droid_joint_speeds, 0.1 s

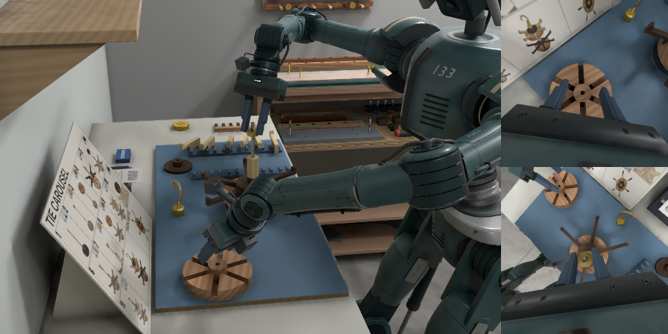R joints 96 58 -86 119 -88 71 11, 450 -163 228, 28 33 -90, 77 -64 1, 27. L joints 93 34 -115 82 -71 33 -23, 585 90 81, 30 -51 -81, -87 -49 -1, 58. Torso joints 445. Base. Camera 759 1068 756, -22 -87 -44, -97 24 1

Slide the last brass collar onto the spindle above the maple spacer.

[-0.23, 0.07, -0.09, 0.09, -0.28, -0.29, 0.02, 1.00, -0.01, 0.00, 0.01, -0.01, 0.01, 0.00, -0.01, 0.47, 0.000, 0.000, 0.000, 0.00]
